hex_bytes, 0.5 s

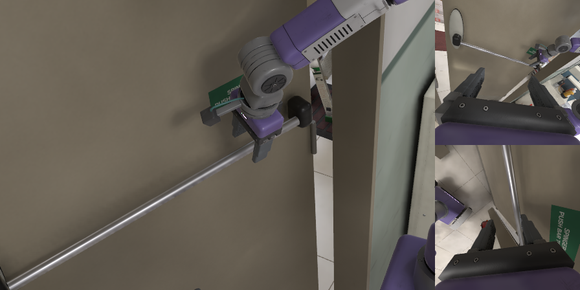R -41 730 816, -19 94 29, -51 -34 79, 55. L -145 600 365, -23 31 92, 89 -31 33, 94. Camera 1868, -9 66 74, 99 14 0

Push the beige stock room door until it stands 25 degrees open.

8007EE7F68008008006AB800800800800800800000
